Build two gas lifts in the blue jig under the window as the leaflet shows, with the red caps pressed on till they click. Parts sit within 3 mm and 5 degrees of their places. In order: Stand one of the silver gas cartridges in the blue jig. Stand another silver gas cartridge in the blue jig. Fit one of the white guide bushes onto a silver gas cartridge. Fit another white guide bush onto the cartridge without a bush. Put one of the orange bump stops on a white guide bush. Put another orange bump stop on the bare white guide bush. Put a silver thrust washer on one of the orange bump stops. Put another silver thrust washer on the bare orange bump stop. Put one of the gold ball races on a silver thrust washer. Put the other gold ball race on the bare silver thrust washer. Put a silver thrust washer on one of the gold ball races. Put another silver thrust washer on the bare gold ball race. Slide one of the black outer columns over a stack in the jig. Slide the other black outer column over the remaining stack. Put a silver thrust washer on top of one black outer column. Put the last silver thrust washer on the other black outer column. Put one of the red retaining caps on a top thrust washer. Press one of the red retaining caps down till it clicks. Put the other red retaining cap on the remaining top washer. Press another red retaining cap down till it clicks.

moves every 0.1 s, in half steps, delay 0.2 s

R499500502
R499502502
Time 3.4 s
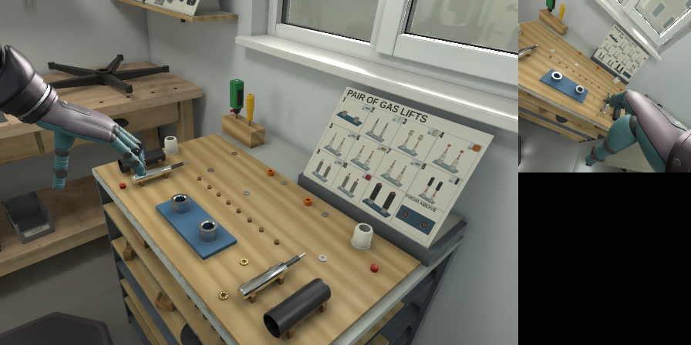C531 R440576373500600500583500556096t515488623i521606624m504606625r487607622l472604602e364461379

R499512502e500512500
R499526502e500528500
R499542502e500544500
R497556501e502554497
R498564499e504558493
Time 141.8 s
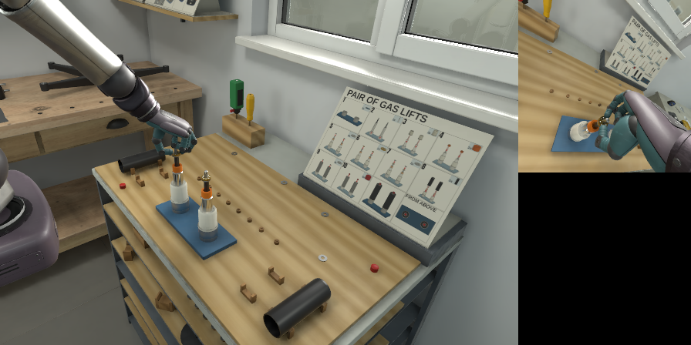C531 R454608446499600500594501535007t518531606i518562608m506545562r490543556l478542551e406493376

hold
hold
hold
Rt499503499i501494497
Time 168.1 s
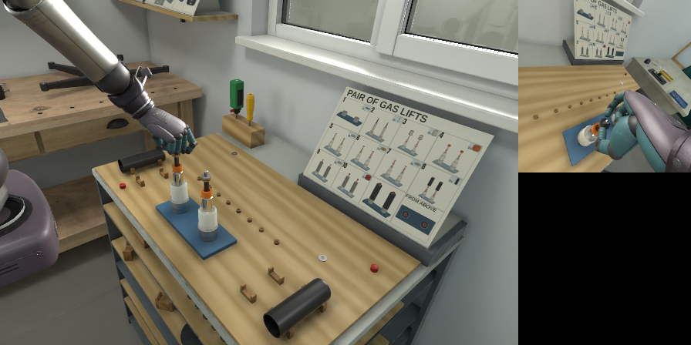C531 R454607448503598517598500483014t518527607i517566608m506545564r490542556l478542551e408494381

Rm500500506r500500503l501499506
Rr500500502
R499492497m500499503r500500502l501499504
R498470499r500500502l500500502
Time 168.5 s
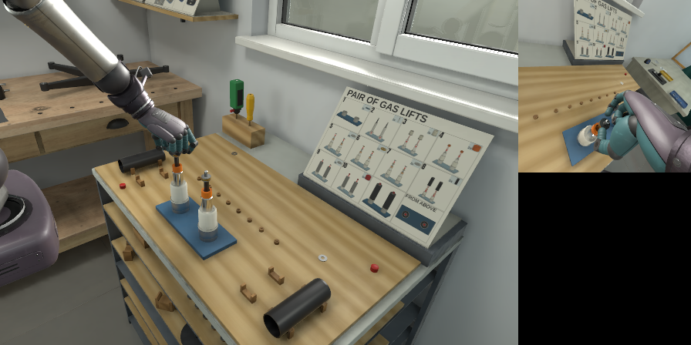C531 R454607448503598517598500483014t518527607i517567608m506544572r490541562l479540557e408494381

R498448499m500500501r500500502l500500501
R499430497r500500502
R499430497r500500502
R499448497
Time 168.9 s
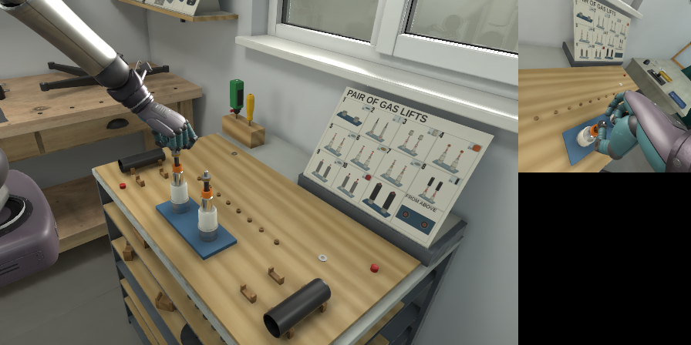C531 R454602448503598517598500483014t518527607i517567608m506543574r490540564l479539559e405493379

hold
hold
hold
hold
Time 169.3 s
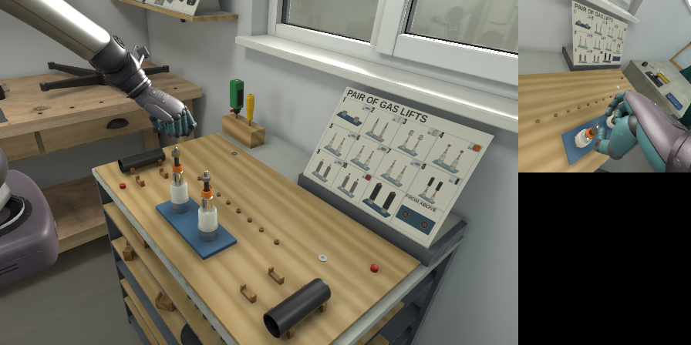C531 R454595447503598517598500483014t518527607i517567608m506544574r490540566l479539559e395491376

hold
Rt500499502i500501503m500500502
Rt500492510i498511513m499500513r500497507l501499503
Rt500479517i500526518m498516537r499504532l501497517
Rt499468514i503533512m498548547r497534552l498514542
Rt498471506i502523503m499559534r495563545l493548544
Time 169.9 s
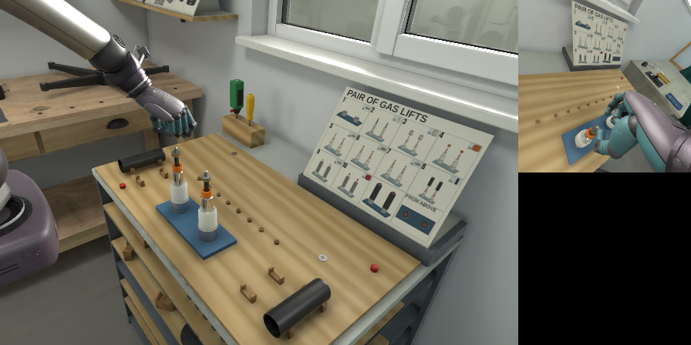C531 R454594448503598517598500483022t518522614i516575618m506543583r491538571l479538561e395491376

Rt498482499i504511498m500546512r498559522l492562524
Rt498493498i503504499m500521500r502530504l494546502
Rm500507499r501513498l499522494
Rl500509495
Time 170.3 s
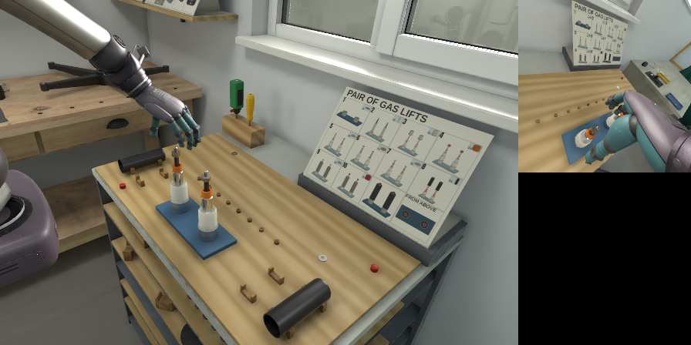C531 R454594448503598517598501483096t516489624i520604625m504603626r486599623l472590608e395491376

R500498500t500504501i500498501m500497500r500502498l501499500
R494500513t500517501i500488501m500488500r500490499l501490505
R487500532t500516501m500488500r500488500l500489505
R475502562t500512500i500488500m500488500r500488500l500495502
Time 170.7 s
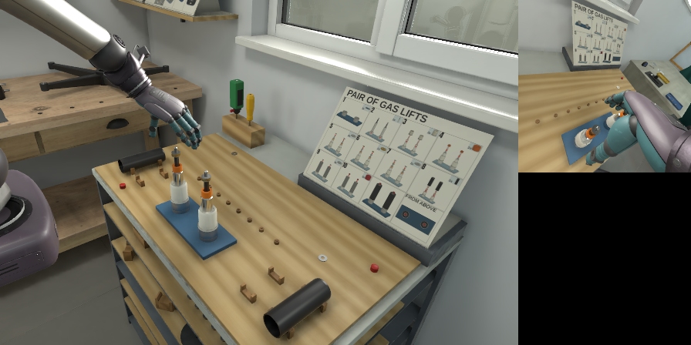C531 R454594448503598517598500483096t515491624i521604625m504604625r487605622l473598606e395491376

R465506589t500505500i500496500m500495500r500494500l500497501
R452516609500504500500i500495500m500495500r500495500
R441532616497510501500t500503500i500499500m499500500r500496500l500499500
R432548615496522502500t500509500i500497500m500499500
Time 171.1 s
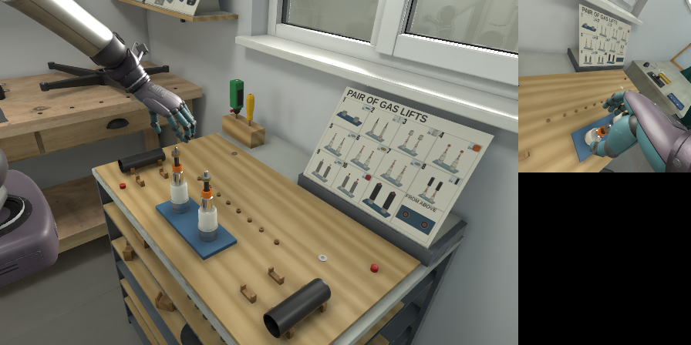C531 R450595458503598517598500483070t515506624i521591625m504591625r487591621l473589609e403492379

R425560611493532503500t500501500i500499500
R419568605491542504500t500507500i500494500m500496500
R417574601490546505500t500496500i500498500l499502499
R415576597490548505500t500496500
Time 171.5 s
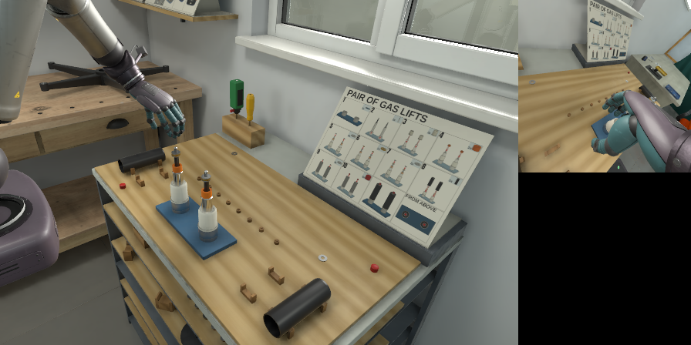C531 R440602476503599514596501471063t515511624i521588625m504590625r487588621l473585610e419501398

R416578596490546505500
R416578591490546505500l499505499
R419580591490546505500
R424578582491544506500
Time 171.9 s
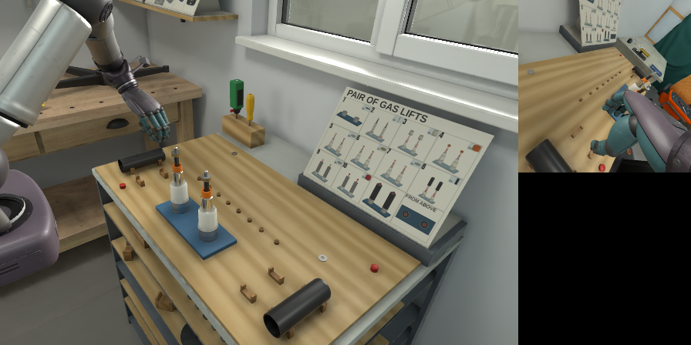C531 R425616494503600507583501444063t515508624i521586625m504586625r487588621l473585610e422521430

R433574571492540505500l500503499
R451562552495530504500
R468552532496520502500
R485534516
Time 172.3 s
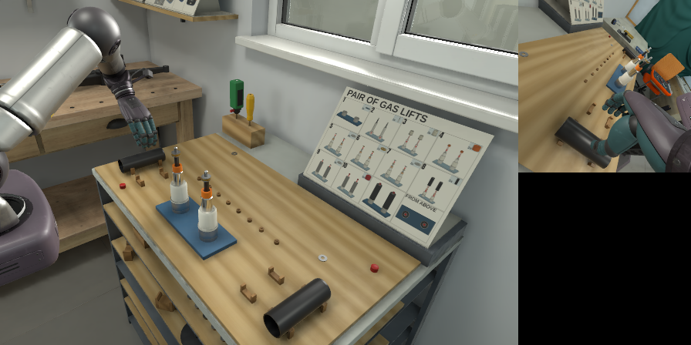C531 R415626505501600501570500428064t515508624i521586625m504586625r487587621l473588609e417536444

hold
R498506499500502500500
hold
R499500497
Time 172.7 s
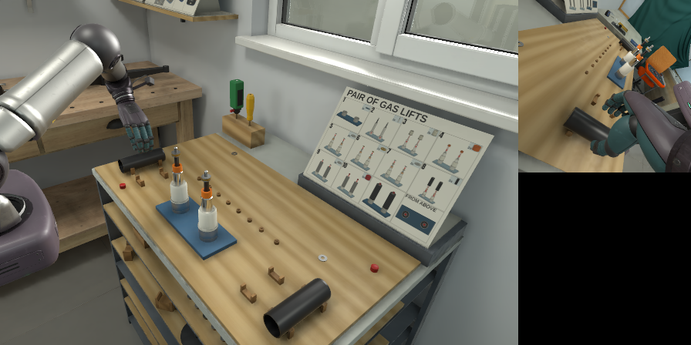C531 R412632509501600500565500424064t515508624i521586625m504586625r487587621l473588609e414544450

hold
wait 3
R499516497502500501500
R499536497
R499556497503500502500
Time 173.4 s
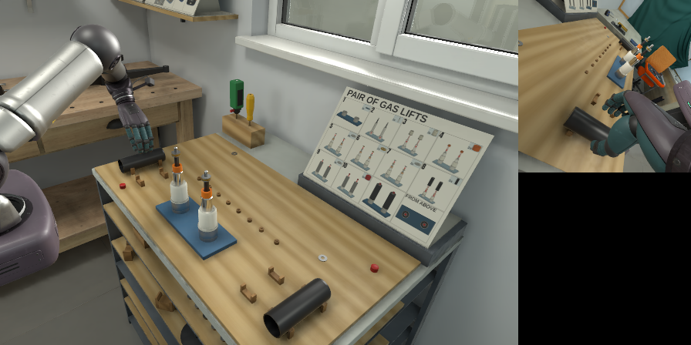C531 R412632509501600500565499424064t515508624i521586625m504586625r487587621l473588609e414545451

R501562498
R499556497
R500544496
R499528497
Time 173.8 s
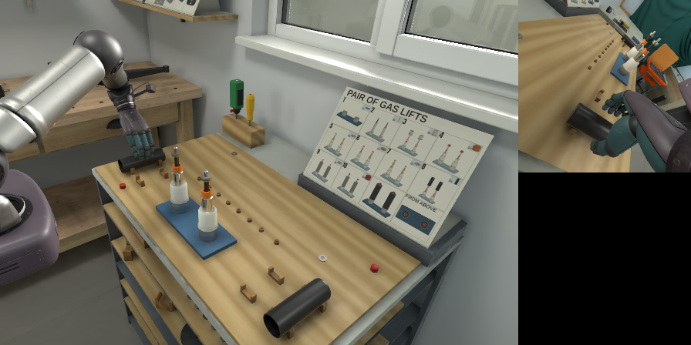C531 R412640509500600501565501424064t515508624i521586625m504586625r487587621l473588609e414549452

hold
hold
Rt500505500i500495500m500495500r500495500l500497500
Rl500497500
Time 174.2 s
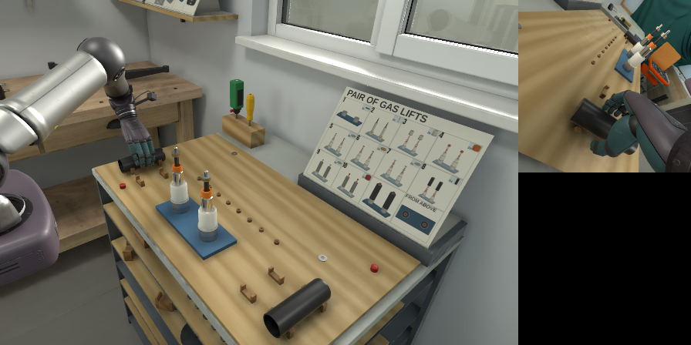C531 R412645509500600501565501424064t515508624i521586625m504586625r487587621l473588609e415552453

Ri500495500m500495500r500495500l499499499
Rt500504500i500495500m500495500r500495500l499502499
Rt500504500i500495500m500495500r500495500l499503498
Rt500504500i500495500m500495500r500495500l499503498
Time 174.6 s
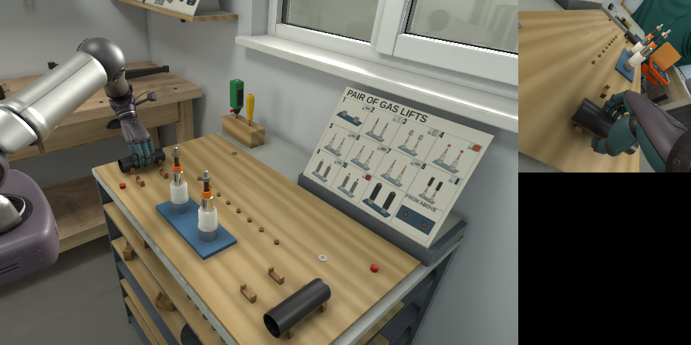C531 R412646509500600501565501424054t515512625i521581625m504581625r487582621l473582611e414552453

Rt500499500i500495500m500495500r500495500l499508498
Rt500505500i500497500m500499500r500494500
Rt501518497i500492499m500497499r500498500
Rt502530493i500487497m500494498r500497499l500501500
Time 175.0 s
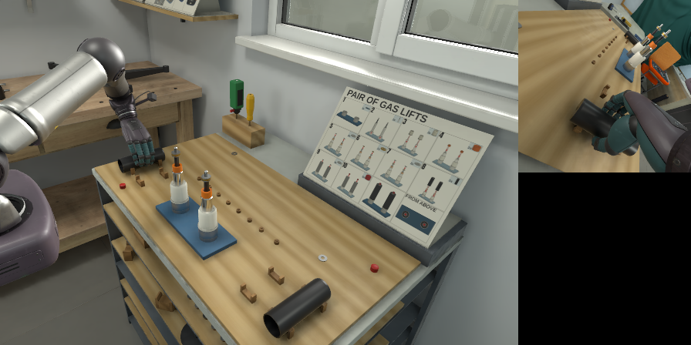C531 R412646509500600501565501424048t515514625i521577626m504577626r487577622l473584611e415552453

Rt503532492i499485497m500492498r501496499
Rt502532491i499482496m500489497
hold
hold
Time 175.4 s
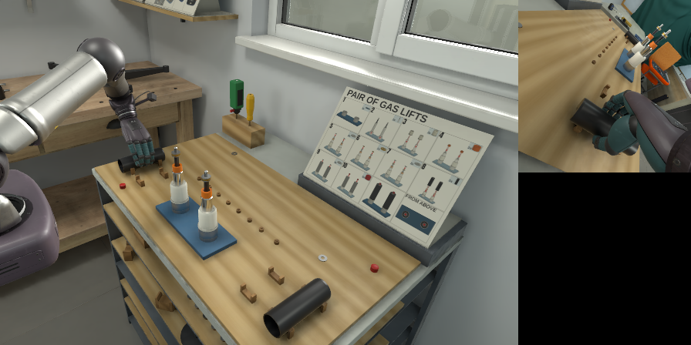C531 R412646509499600501565501424044t515517624i521576625m503576625r488577621l473589609e414552453

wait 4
R500496496
hold
hold
R500496496
hold
hold
hold
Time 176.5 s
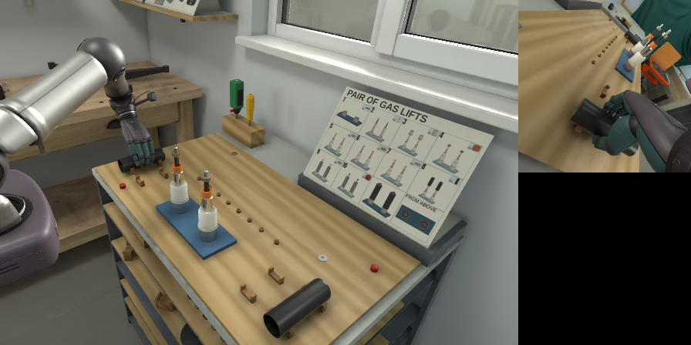C531 R412646509500600501565501424044t515517624i521576625m503576625r488577622l473589609e415552453

R499486497
R500474496
R503454492502502497500
R507438485505502492500
R518424469512504481500
R530418453518504471500
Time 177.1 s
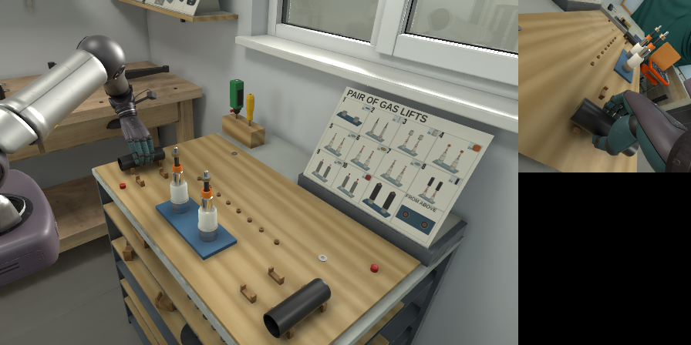C531 R412643508500600501565501424044t516517624i521576625m503576625r488576622l473589609e415550452

R540416438524506463500
R543418432526506459500
R545420429527508458500
R545420429527508458500
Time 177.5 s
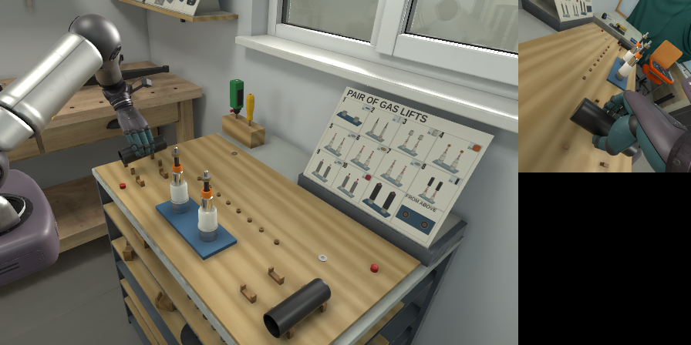C531 R418630502516598511563499422044t516517624i521576625m503576625r488576622l473589609e416533443

R545420429526508459500
R544420431526508459500
R544420431526506459500
R541420431527506458500
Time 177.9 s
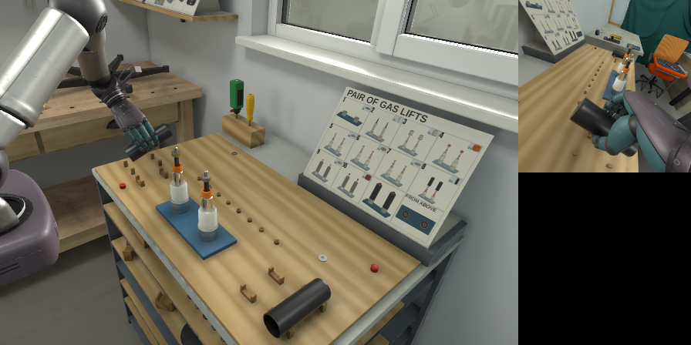C531 R425619493535591523560497420044t516517624i520576625m503576625r488576622l473589609e414523436

R541418431525506457500
R540418433525508457500
R540418433527508458500
R540420433527508458500
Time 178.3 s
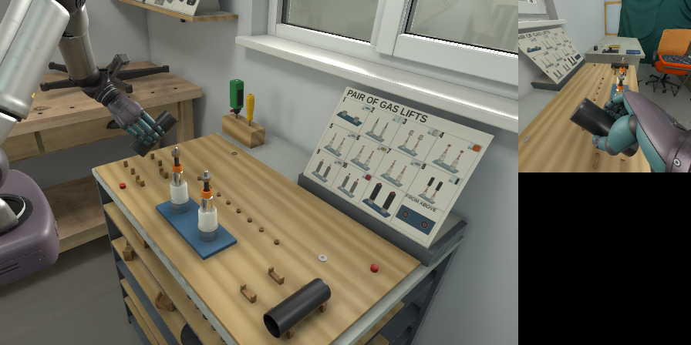C531 R433605482558574535556495417044t515517624i520576625m503576625r488576622l473589609e409510424

R540420433527508458500
R538422432526508459500t501531491m501490497r500496499
R538422429527508458500
R538426425527506458500
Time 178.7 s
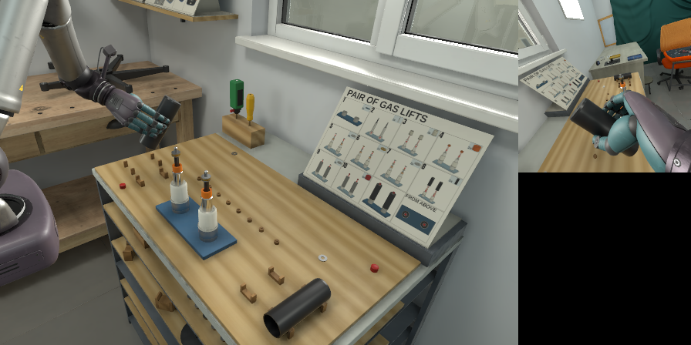C531 R440593473572556541552495415044t515517624i520576625m503576625r488576622l473589609e406505418

R539432420527506458500
R539442416526506459500
R536462414525508461500
R532484416524508463500
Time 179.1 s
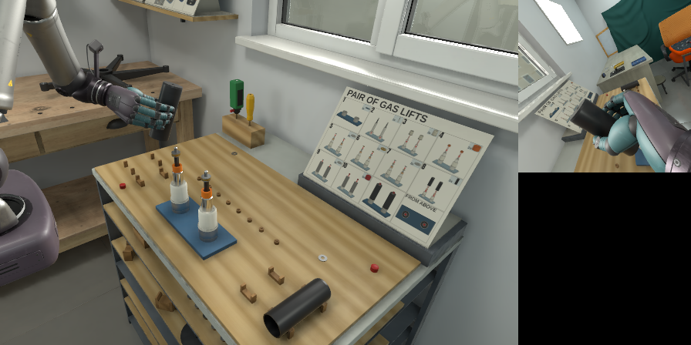C531 R447579461585529545547497412044t514517624i520575625m504576625r487577621l473589609e402499409

R524504432519506470500
R516516453514504478500
R507516474
R501510487
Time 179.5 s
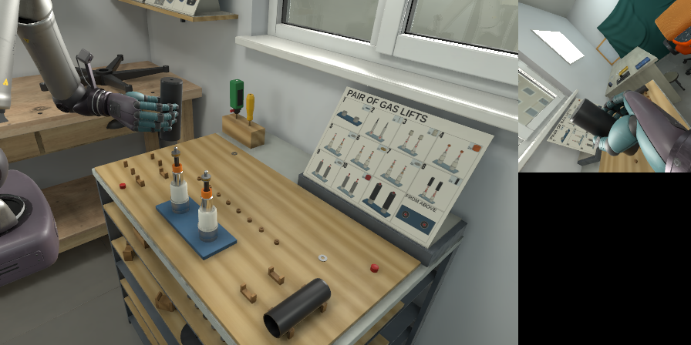C531 R452576450589509544544498410044t514517624i520575625m504576625r487577621l473589609e402499410

hold
hold
hold
hold
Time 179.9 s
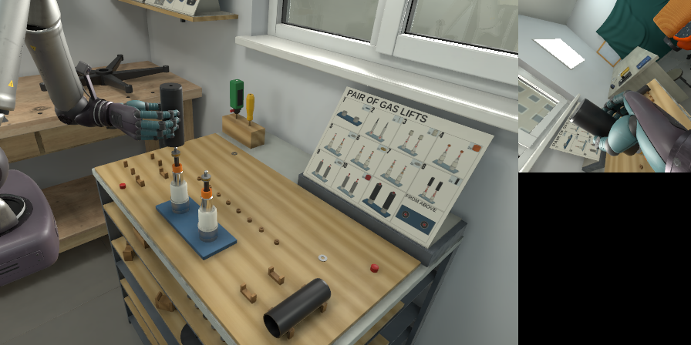C531 R453578447590502543543499410044t514517624i520575625m504576625r487577621l473589609e404502413

hold
Rt504532492m501490498r500496500
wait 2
R500510496504500498500
R500522496505500496500
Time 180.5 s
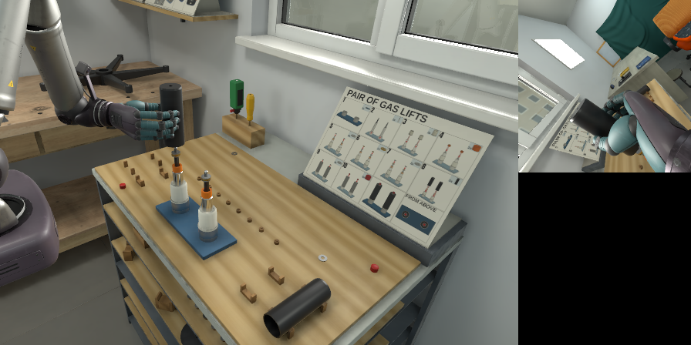C531 R453578447590503543543499410044t514517624i520575625m504576625r487577622l472589609e404502413

R500540496505500496500
R499552497
R499564497e509546567
R498570496e501552574
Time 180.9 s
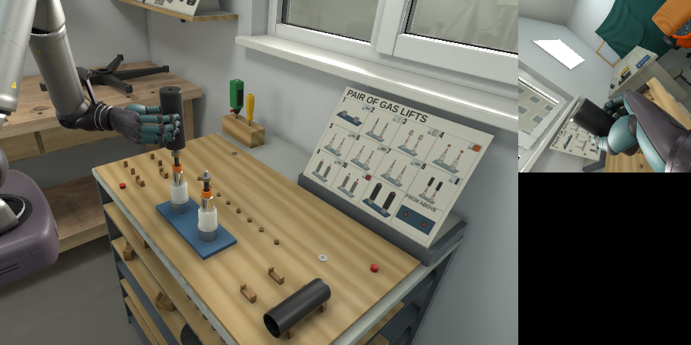C531 R453581447590500543543500410044t515517624i520575625m504576625r487577622l472589609e405504417

R499576494e499558575
R499580494
R500582496e502572572
R499578497e489568569
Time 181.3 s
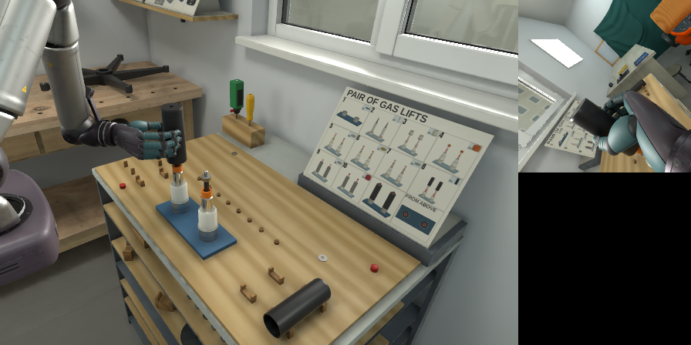C531 R453593447590500543543500410044t515517624i520575625m504576625r487577622l472589609e407514431

R499564497e484560556
R498550496
R500540496
R500538496
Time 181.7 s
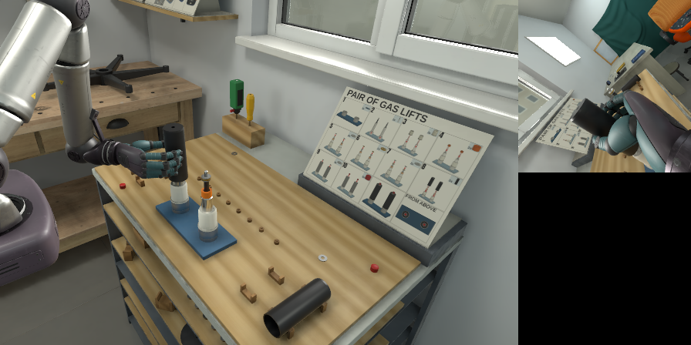C531 R453605447590499543543500410044t515517624i520575625m504576625r487577622l472589609e406522439

R499538497
R499538497
R499534497
R499528497
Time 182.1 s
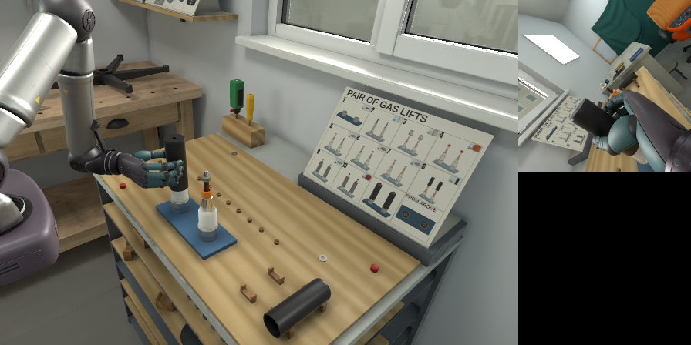C531 R453612446590500543543500410044t515517624i520575625m504576625r487577622l472589609e406530445

R499522497
R499520497
R499518497
R500516496
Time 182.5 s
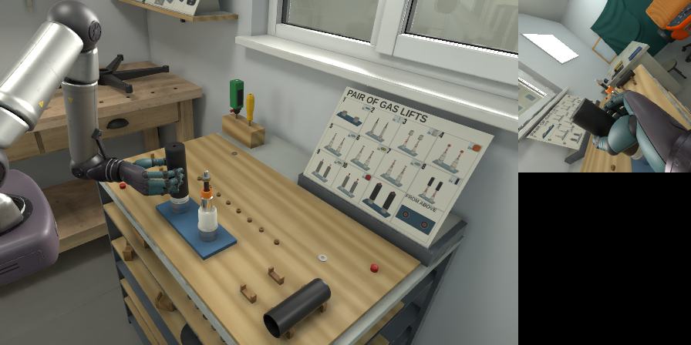C531 R453617447590500543543500410044t515517624i520575625m504576625r487577622l472589609e406534448

R499510497
hold
hold
hold
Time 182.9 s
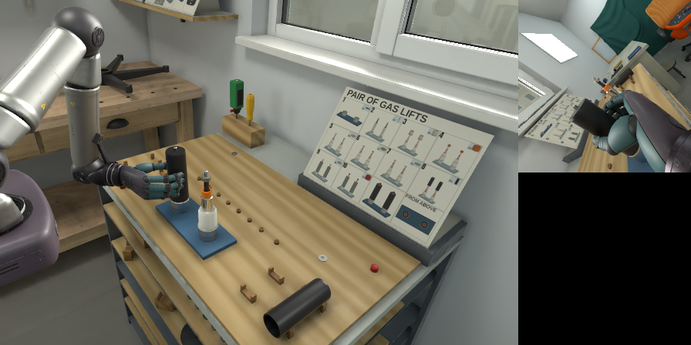C531 R453620446590500543543500410044t515517624i520575625m504576625r487577622l472589609e407537449

R499500497t502517497i500491499m500495499r500498500
Rt499500500i499500500m500499500r499500500
Rt500498500i500502500m500502500r500502500l500502499
Rt500496500i500504500m500504500r500504500l500504499
Rt500492500i500509500m500510500r501507500l500508497
Ri500508500m500508500r500506500l500505498
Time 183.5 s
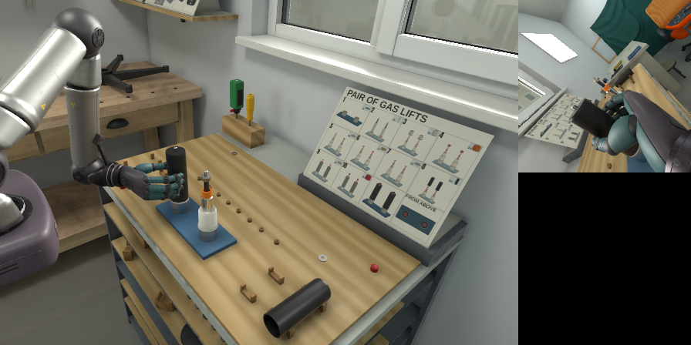C531 R453620446590500543543500410049t515514625i520577626m504577626r487578622l472589609e407537449

R499498497501500498500t500497500i500504500m500503500r500504500l500501500
Rl500495502
Rt500502500l500493502
Rl500496501
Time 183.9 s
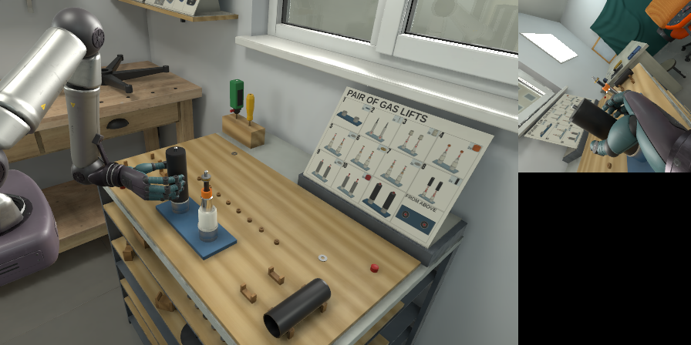C531 R452620446590499543543500410063t515508625i520585626m504585626r487584622l472595607e407537449

R493494493
R476484485l500498500
R456462472497500505500
R439436461493498512500
